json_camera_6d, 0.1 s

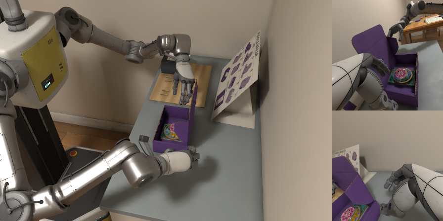R 53 139 970, 10 -8 99, 99 1 -10, 39, tips 14 23 134, 25 79 135, 6 78 135, -11 79 131. L 54 -60 1203, -19 87 45, -41 -49 77, 74, tips 11 -6 134, 26 -96 135, 7 -96 135, -11 -43 71. Base. Camera 1689, -1 -74 -68
{"right": {"position": [0.053, 0.139, 0.970], "rotation": [0.006, -0.996, -0.085, 0.995, 0.014, -0.101], "gripper": 0.039, "thumb": [0.014, 0.023, 0.134], "index": [0.025, 0.079, 0.135], "middle": [0.006, 0.078, 0.135], "ring": [-0.011, 0.079, 0.131]}, "left": {"position": [0.054, -0.060, 1.203], "rotation": [-0.893, 0.036, -0.449, -0.408, -0.489, 0.771], "gripper": 0.074, "thumb": [0.011, -0.006, 0.134], "index": [0.026, -0.096, 0.135], "middle": [0.007, -0.096, 0.135], "ring": [-0.011, -0.043, 0.071]}, "base": [0.000, 0.000, 0.000]}

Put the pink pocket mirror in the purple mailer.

{"right": {"position": [0.053, 0.139, 0.970], "rotation": [0.006, -0.996, -0.084, 0.995, 0.015, -0.101], "gripper": 0.040, "thumb": [0.014, 0.023, 0.134], "index": [0.024, 0.078, 0.136], "middle": [0.006, 0.078, 0.135], "ring": [-0.011, 0.079, 0.131]}, "left": {"position": [0.062, -0.070, 1.210], "rotation": [-0.811, 0.020, -0.584, -0.536, -0.425, 0.730], "gripper": 0.074, "thumb": [0.011, -0.005, 0.134], "index": [0.026, -0.096, 0.135], "middle": [0.007, -0.096, 0.135], "ring": [-0.011, -0.044, 0.071]}, "base": [0.000, 0.000, 0.000]}
